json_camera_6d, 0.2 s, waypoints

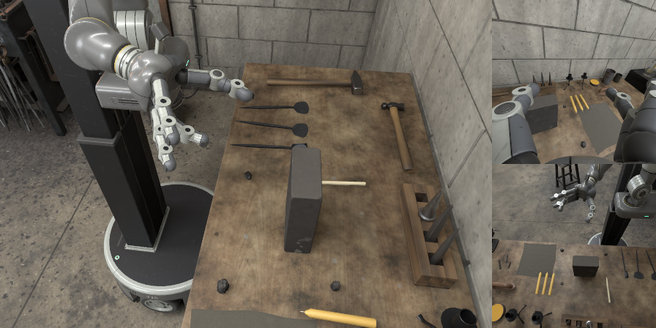R -44 -86 641, 85 50 -17, -47 59 -66, 125, tips 0 -77 176, 30 125 157, 0 71 178, -30 125 157. Camera 846, -1 -67 -74
{"arm": {"position": [-0.044, -0.086, 0.641], "rotation": [0.230, -0.636, -0.736, -0.474, 0.588, -0.656], "gripper": 0.125, "thumb": [0.000, -0.077, 0.176], "index": [0.030, 0.125, 0.157], "middle": [0.000, 0.071, 0.178], "ring": [-0.030, 0.125, 0.157]}}

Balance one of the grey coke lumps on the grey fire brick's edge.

{"arm": {"position": [-0.047, -0.040, 0.668], "rotation": [0.326, -0.565, -0.758, -0.517, 0.565, -0.643], "gripper": 0.108, "thumb": [0.000, -0.070, 0.176], "index": [0.030, 0.124, 0.157], "middle": [0.000, 0.059, 0.178], "ring": [-0.030, 0.124, 0.157]}}
